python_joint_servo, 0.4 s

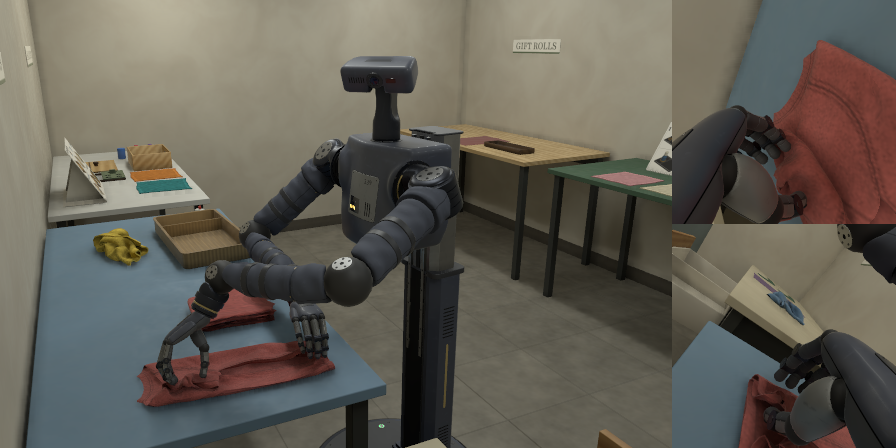R joints 43 26 -90 113 -164 23 -151, 334 148 34, 12 50 -86, 19 83 52, 29, tips 15 25 124, 21 68 126, 4 69 125, -13 68 122, -28 71 109. L joints 69 22 -87 82 34 -74 41, 628 98 42, 4 39 -92, -94 33 10, 45, tips 15 -17 124, 21 -77 125, 4 -77 125, -13 -78 121, -28 -79 110. Torso joints 693. Base. Camera 905 1227 724, -48 -83 -30, -87 50 -1
right.servo_j([0.757, 0.446, -1.566, 1.969, -2.855, 0.396, -2.629])
right.gripper.move(0.029)
right.move_thumb(0.015, 0.025, 0.124)
right.move_index(0.021, 0.068, 0.126)
right.move_middle(0.004, 0.069, 0.125)
right.move_ring(-0.013, 0.068, 0.122)
right.move_little(-0.028, 0.071, 0.109)
left.servo_j([1.207, 0.380, -1.517, 1.437, 0.602, -1.283, 0.724])
left.gripper.move(0.045)
left.move_thumb(0.015, -0.017, 0.124)
left.move_index(0.021, -0.077, 0.125)
left.move_middle(0.004, -0.077, 0.125)
left.move_ring(-0.013, -0.078, 0.121)
left.move_little(-0.028, -0.079, 0.110)
torso.move(0.693)
base.move(0.000, 0.000, 0.000)

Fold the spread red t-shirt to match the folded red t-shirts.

right.servo_j([0.864, 0.442, -1.584, 2.051, -2.757, 0.536, -2.606])
right.gripper.move(0.039)
right.move_thumb(0.015, 0.020, 0.124)
right.move_index(0.021, 0.074, 0.125)
right.move_middle(0.004, 0.074, 0.125)
right.move_ring(-0.013, 0.074, 0.122)
right.move_little(-0.028, 0.077, 0.109)
left.servo_j([1.234, 0.362, -1.498, 1.456, 0.623, -1.332, 0.720])
left.gripper.move(0.049)
left.move_thumb(0.015, -0.015, 0.124)
left.move_index(0.021, -0.079, 0.125)
left.move_middle(0.004, -0.078, 0.125)
left.move_ring(-0.013, -0.079, 0.121)
left.move_little(-0.028, -0.082, 0.110)
